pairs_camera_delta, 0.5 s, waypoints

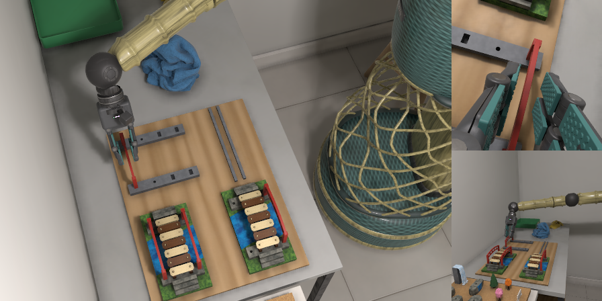R -256 6 1598, 16 86 48, -95 26 -16, 26. Camera 2299, 2 -48 -88

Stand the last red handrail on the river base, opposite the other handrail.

position x=+0 y=+1 z=+0 grip=-26
